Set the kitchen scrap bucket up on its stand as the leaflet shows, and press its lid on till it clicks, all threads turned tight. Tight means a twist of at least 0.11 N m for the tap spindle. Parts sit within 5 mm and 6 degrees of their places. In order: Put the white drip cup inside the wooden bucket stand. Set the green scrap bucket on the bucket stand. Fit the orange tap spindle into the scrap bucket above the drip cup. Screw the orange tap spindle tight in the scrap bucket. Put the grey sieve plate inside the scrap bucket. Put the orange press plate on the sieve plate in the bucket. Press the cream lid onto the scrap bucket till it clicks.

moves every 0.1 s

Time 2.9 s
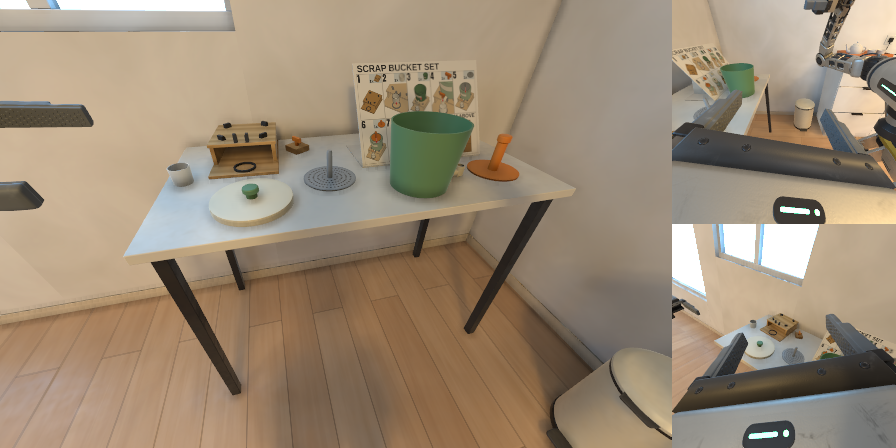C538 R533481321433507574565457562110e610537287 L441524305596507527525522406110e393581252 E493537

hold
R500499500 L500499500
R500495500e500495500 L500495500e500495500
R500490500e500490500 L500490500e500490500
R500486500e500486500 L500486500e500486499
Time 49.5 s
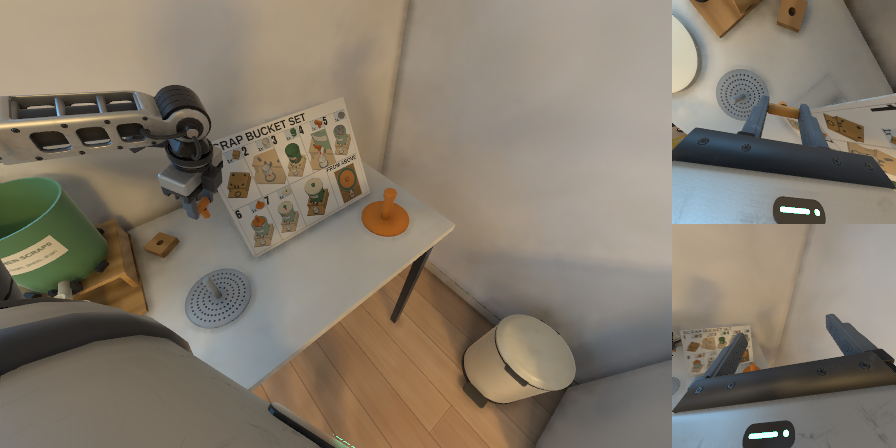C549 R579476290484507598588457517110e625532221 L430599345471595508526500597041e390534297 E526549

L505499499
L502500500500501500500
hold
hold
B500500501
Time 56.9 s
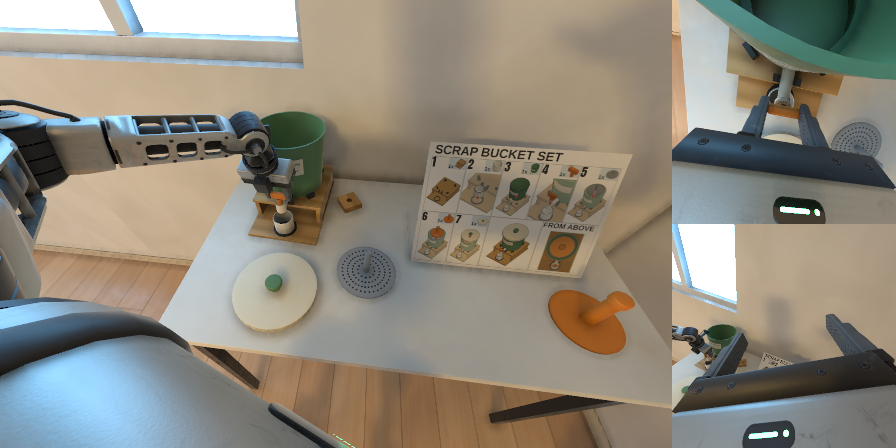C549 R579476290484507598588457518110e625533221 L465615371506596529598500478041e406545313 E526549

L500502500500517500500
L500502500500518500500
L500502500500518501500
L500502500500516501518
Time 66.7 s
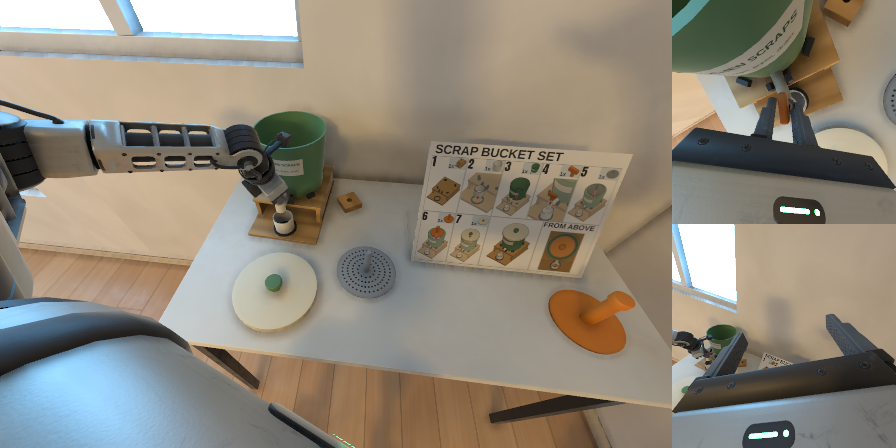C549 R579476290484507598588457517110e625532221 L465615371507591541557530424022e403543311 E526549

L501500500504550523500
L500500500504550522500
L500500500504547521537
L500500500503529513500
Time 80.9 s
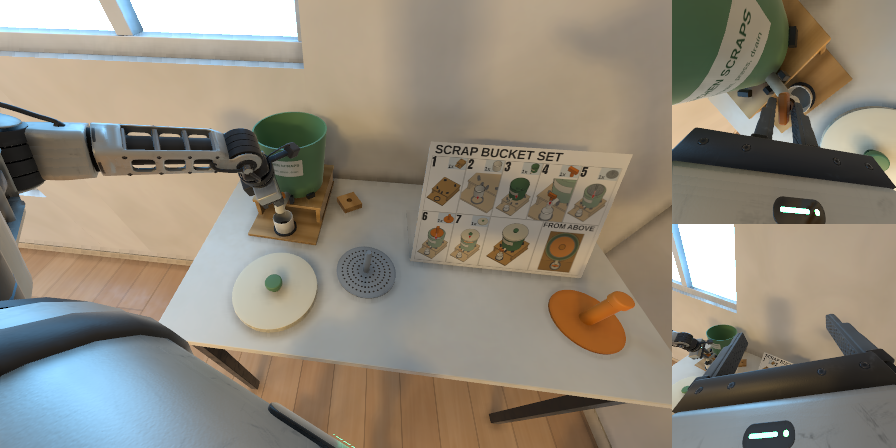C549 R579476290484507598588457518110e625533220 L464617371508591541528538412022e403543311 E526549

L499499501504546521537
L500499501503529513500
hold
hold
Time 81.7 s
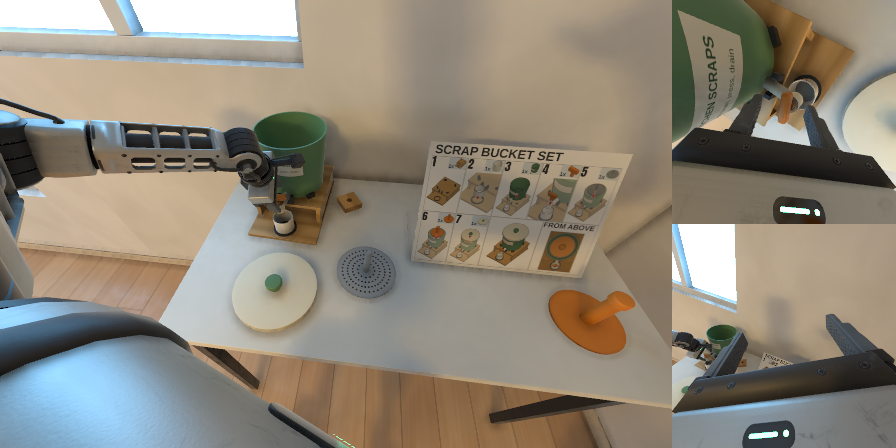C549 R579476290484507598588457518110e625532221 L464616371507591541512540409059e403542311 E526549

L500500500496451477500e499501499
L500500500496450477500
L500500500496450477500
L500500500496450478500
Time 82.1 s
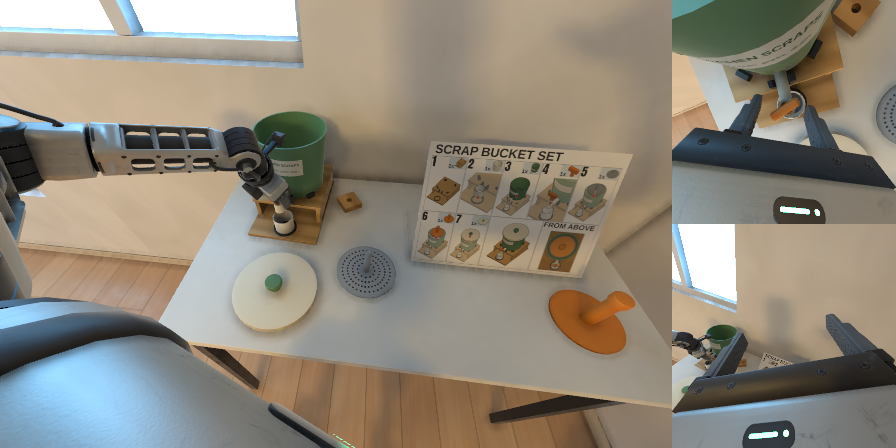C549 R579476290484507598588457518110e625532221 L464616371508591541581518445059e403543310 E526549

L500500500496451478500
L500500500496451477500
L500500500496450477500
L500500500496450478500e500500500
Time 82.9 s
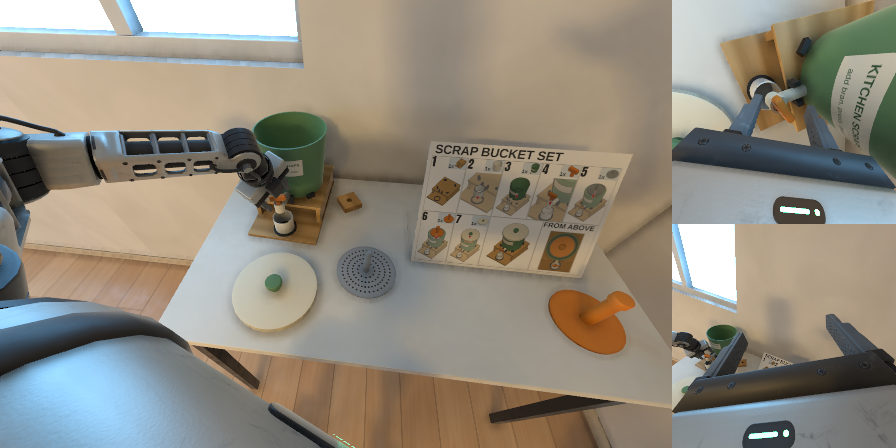C549 R579476290484507598588457518110e625532221 L464616371508591542550460577059e402547309 E526549

L500500500496454479463
L500501500498471487500
hold
L500501501500499499500
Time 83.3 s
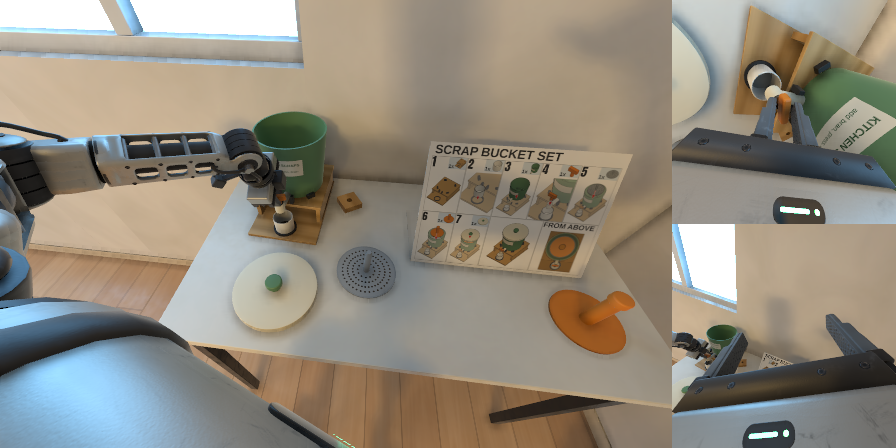C549 R579476290484507598588457518110e625532221 L464617371507591542504458591022e402548309 E526549

hold
hold
hold
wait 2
L500500500502521510500
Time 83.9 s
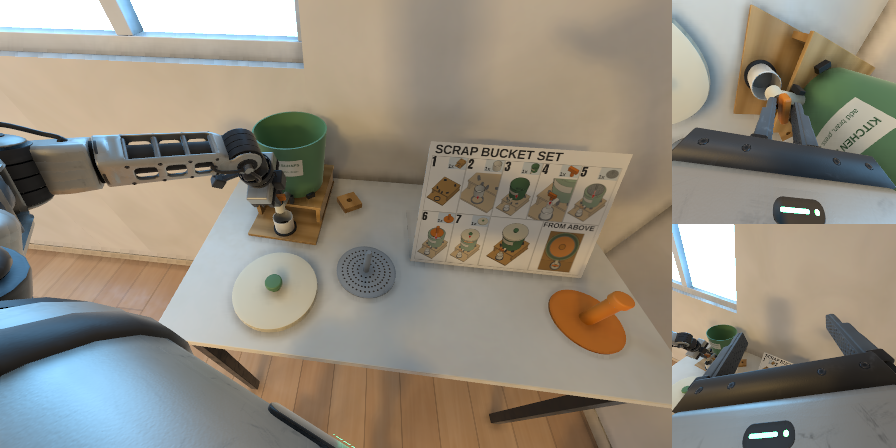C549 R579476290484507598588457517110e625532221 L464617371508591541504458591022e402548309 E526549

L500500500504542520500
L500500501504549523500e501493503
L500500500504549523500
L500500500504550522500
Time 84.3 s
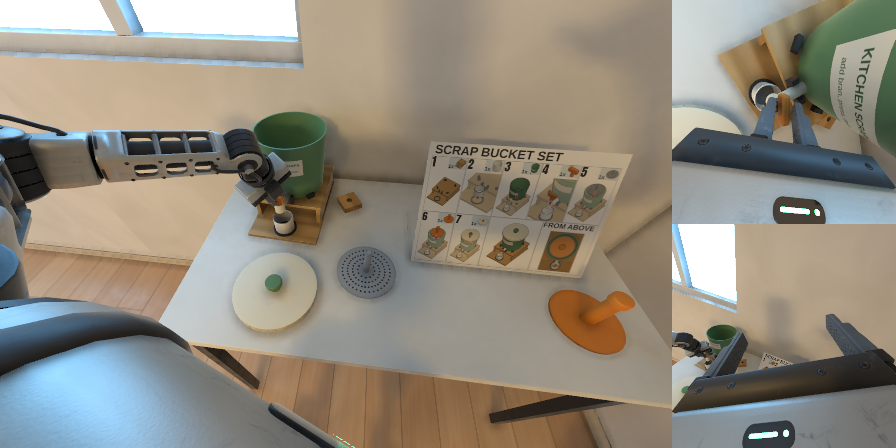C549 R579476290484507598588457518110e625532221 L464617371507591542578469554022e403546309 E526549

L500500500504550523500
L500501500504550523500
L500502499503550523497
L499501499504549523500
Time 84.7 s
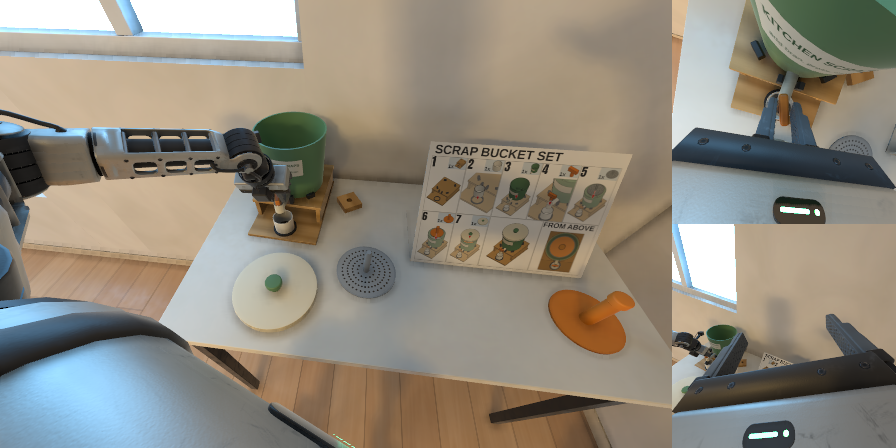C549 R579476290484507598588457518110e625533221 L464617371508591541600495492020e403545310 E526549

L499501500504549523500
L500500500504550523500e500492502
L500500500504550522500
L499500500504549522500
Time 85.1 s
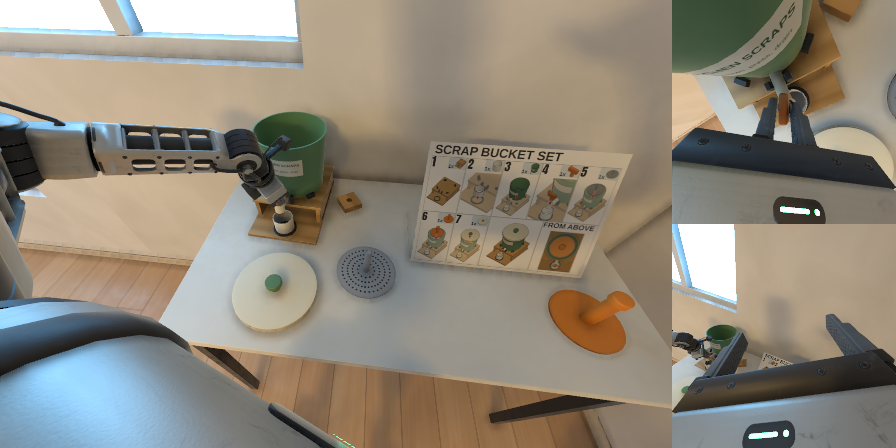C549 R579476290484507598588457517110e625532221 L464617371508591541555531422020e403543311 E526549

L499500501504549523503
L499500501504550523500
L500500501504547521536
L499499501503529513500
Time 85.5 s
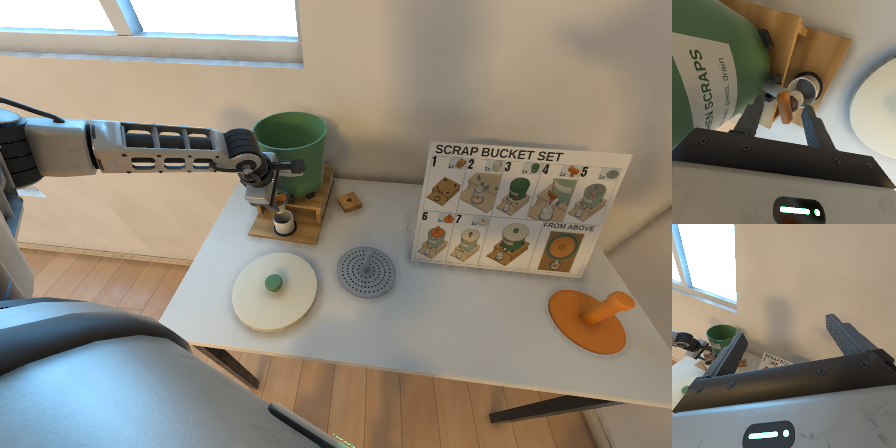C549 R579476290484507598588457518110e625532220 L464617371508591541482542411059e403542311 E526549

hold
hold
L501500500500497499500
L501500500498480491500
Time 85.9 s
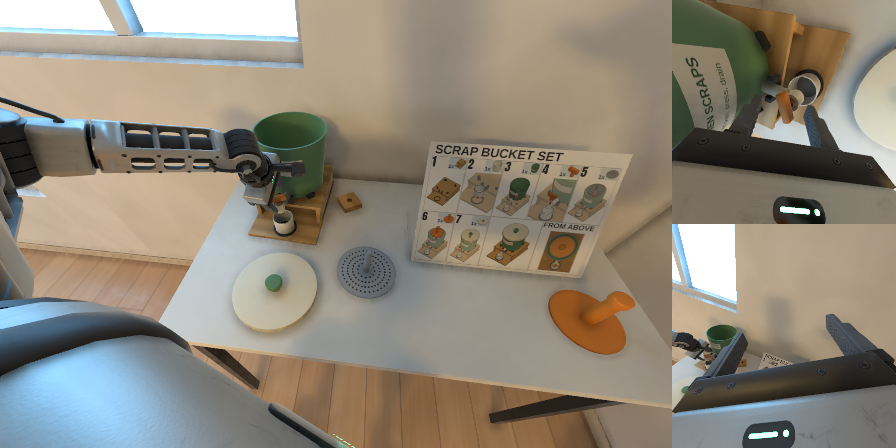C549 R579476290484507598588457518110e625532221 L464617371507591542484542411059e403542311 E526549

L501500500497462483500
L500500500496455479500e499501499
L500500500496454478500
L499500500497453479500
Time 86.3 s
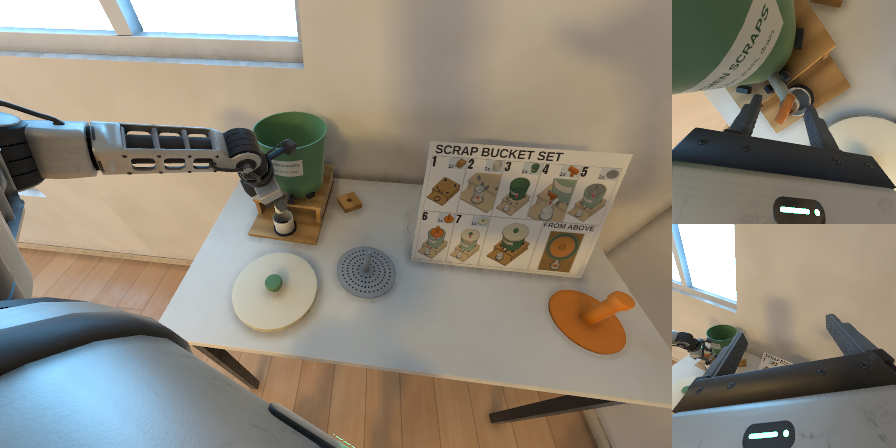C549 R579476290484507598588457518110e625532221 L464617371508591541556530423059e403543311 E526549

L500501499496453479500
L501500500496453478500
L500500500497455480500
L500500500498469488500
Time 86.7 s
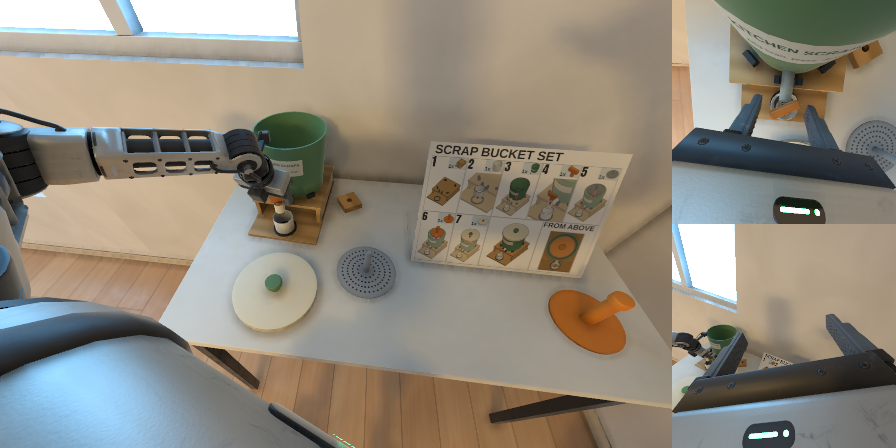C549 R579476290484507598588457518110e625532221 L464617371507591542597504475059e403545310 E526549

L500501500499484495500
L500501501500488499500
L499501501500487500500e506501505
L500501500500486499500
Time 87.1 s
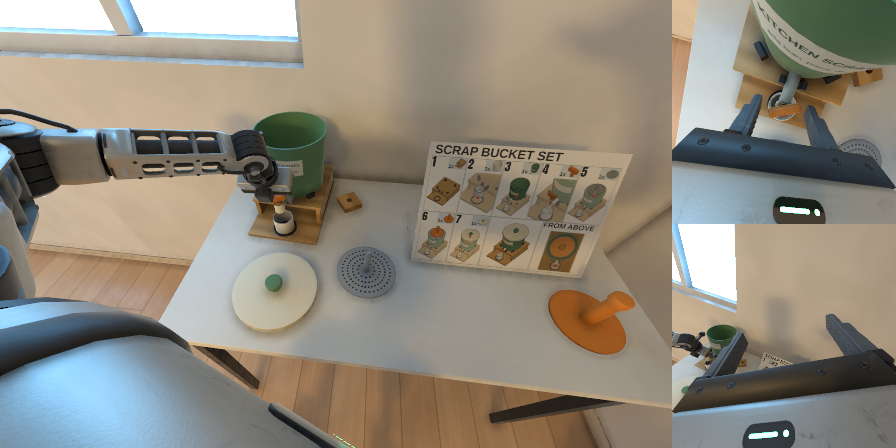C549 R579476290484507598588457518110e625532221 L464617371501591542600501495059e405546311 E526549

L500501500501487499500
L500502500500489500500
L500501500500492500500
L500500501500495500500
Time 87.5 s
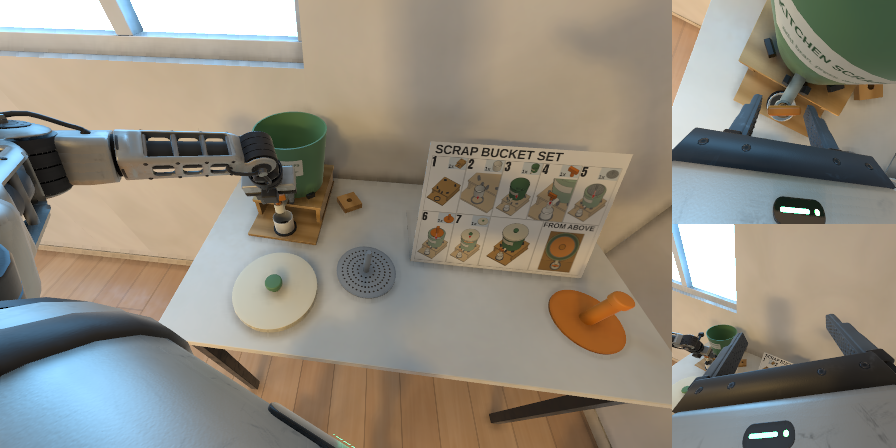C549 R579476290484507598588457518110e625532220 L464618371495591542600501510059e407547313 E526549

hold
hold
L500500500500501500473
hold
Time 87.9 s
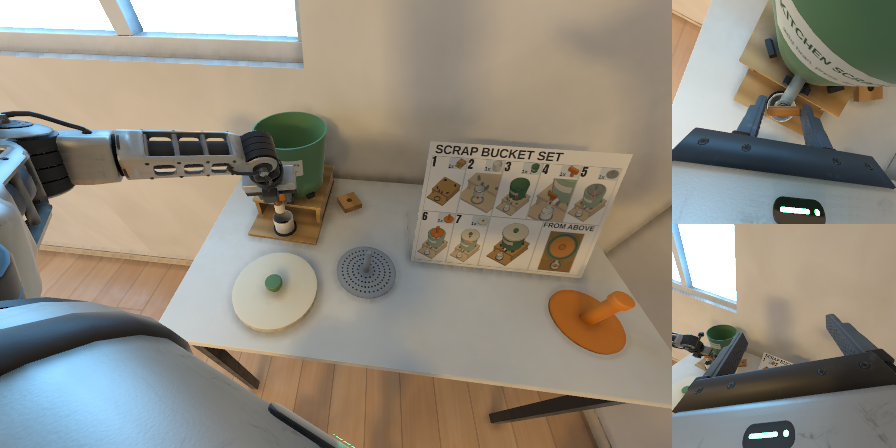C549 R579476290484507598588457518110e625532221 L464618371495591542599501511042e407547313 E526549

hold
hold
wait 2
L500500499500506500500
L500500499500513500500
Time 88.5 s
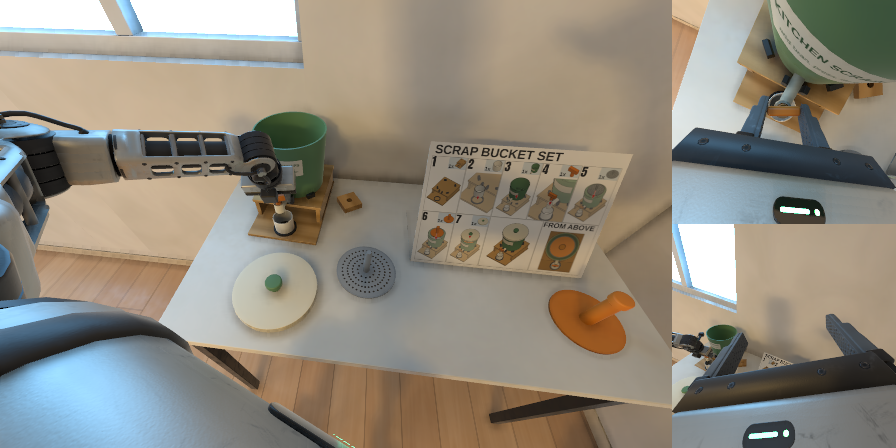C549 R579476290484507598588457518110e625532220 L464618371498591542600501504042e407547313 E526549

L501500499500516500500
L501500500500516500500
L501500500500516500500
L500500500500516500500
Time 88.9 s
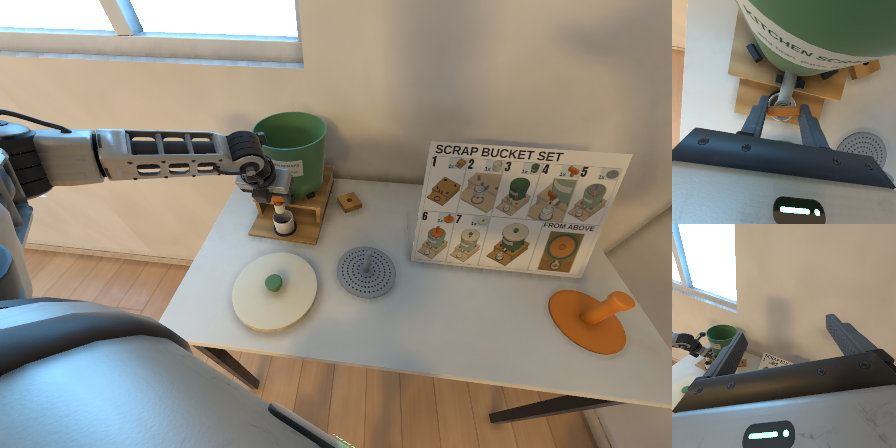C549 R579476290484507598588457518110e625532221 L464618371508591542598501480042e404545310 E526549

L500500500500516500500
L500500500500516500500
L500500500500512500500
L500500500500507500500
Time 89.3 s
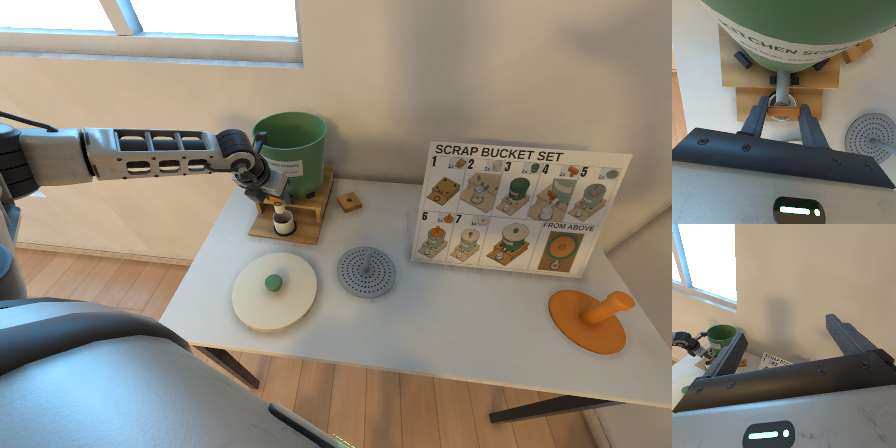C549 R579476290484507598588457518110e625532221 L465618371516591539592501462042e401544309 E526549

L500500500500505500500
L500500500500505500500
L500500500500505500500
L500500499500506500500
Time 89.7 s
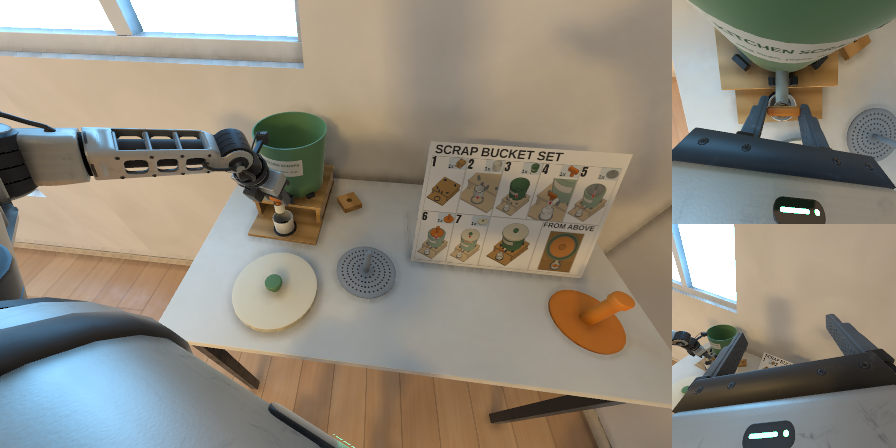C549 R579476290484507598588457518110e625532220 L465618371517591539590501457042e401544308 E526549

L500500500500500500500
hold
hold
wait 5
L501500500500496500500
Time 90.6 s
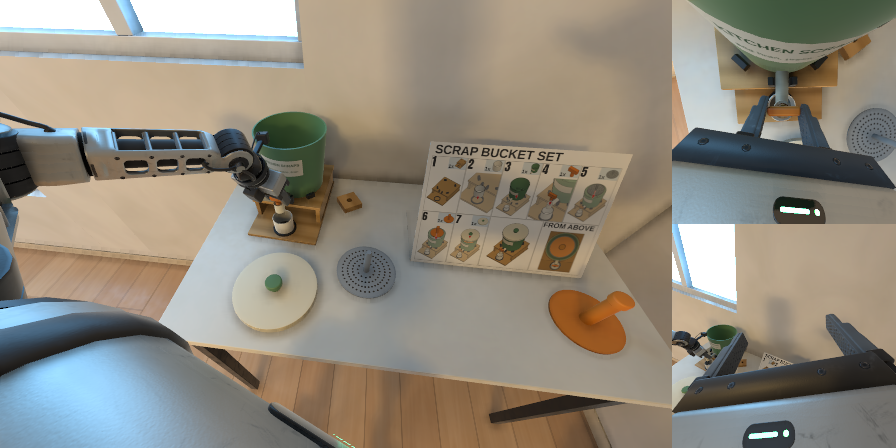C549 R579476290484507598588457518110e625532221 L465618371517591539591501458042e401544308 E526549

L502500499500494500500
L502500499500495500500
L501500500500498500517
hold
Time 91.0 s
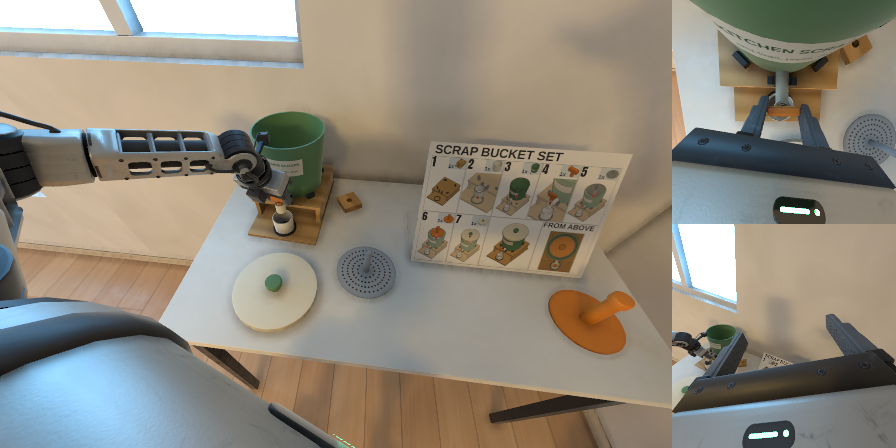C549 R579476290484507598588457518110e625532221 L465618371515590540593501464042e402545309 E526549

hold
L500500500
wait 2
L498493496
L497485493
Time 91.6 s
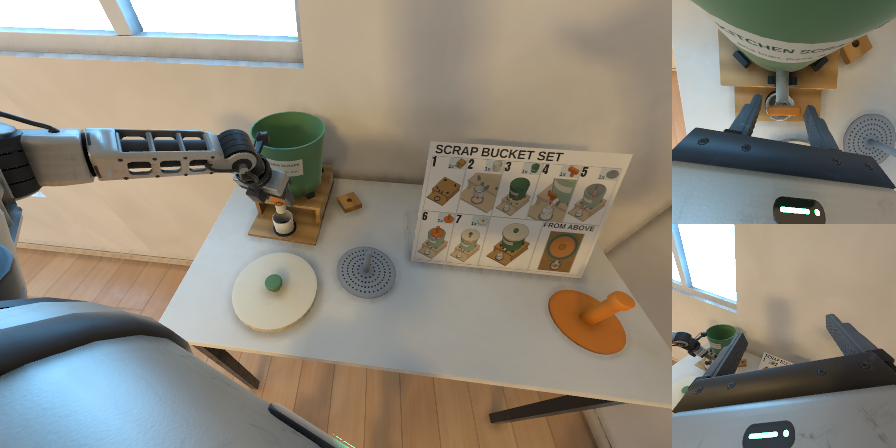C549 R579476290484507598588457518110e625532220 L465617371515591540593501464059e401544308 E526549

L498481491
L502482489
L512486484
L523491478
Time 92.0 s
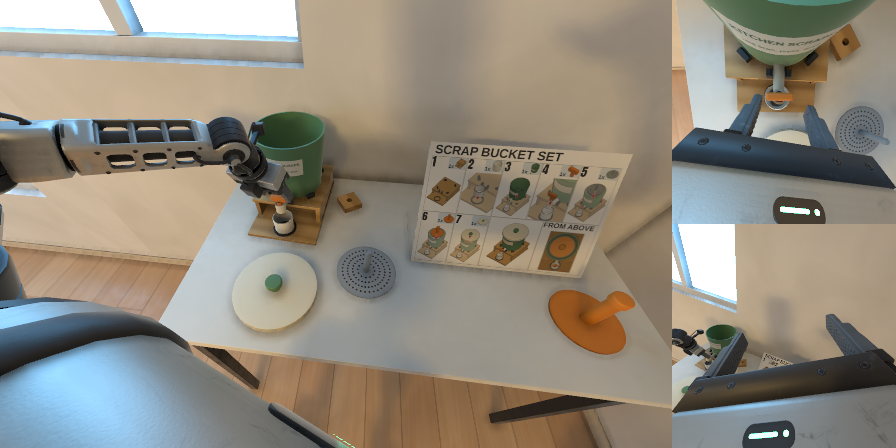C549 R579476290484507598588457518110e625532221 L467609365515590540593501464059e399542307 E526549

L532495473
L537499471500500500486
L540503471499501500500
L541505471498503501500e526511519
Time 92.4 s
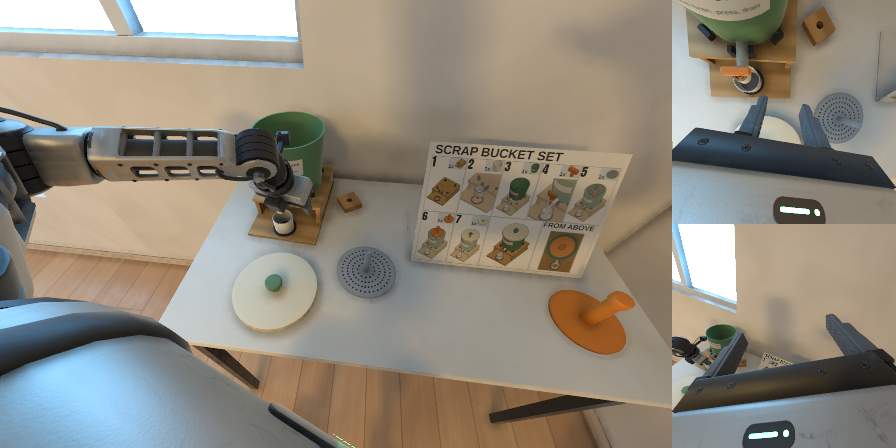C549 R579476290484507598588457517110e625532221 L482608353515591540593500463045e405546312 E526549

L543506474497508502500
L545506478496512502500
L545507479495514502500
L544507478495514502500
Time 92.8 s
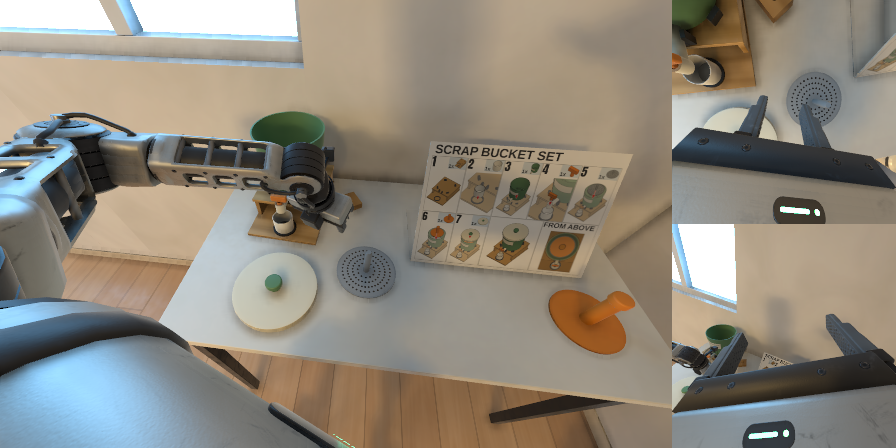C549 R579476290484507598588457517110e625532221 L501611342518593532586501449045e420551320 E526549

L542507479496510502500
L537507482498506501500e536508510
L527507487499503500500
L517506492
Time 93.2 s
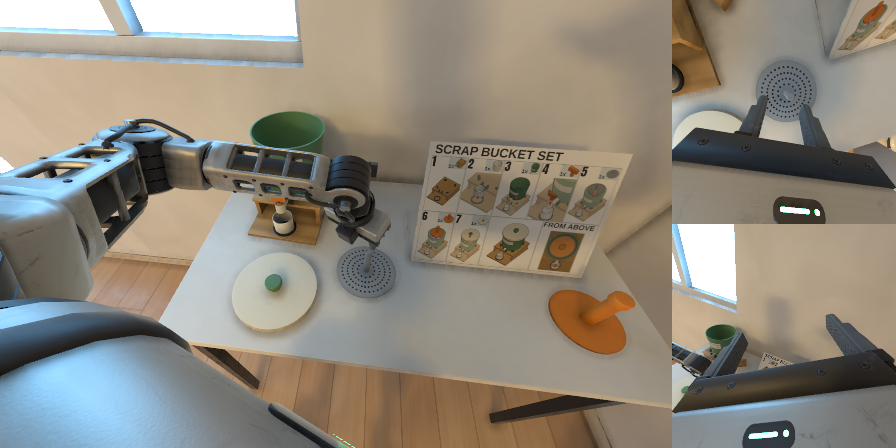C549 R579476290484507598588457517110e625532221 L516614335519595526580501440045e435555324 E526549

L508503497
hold
L500500500
hold
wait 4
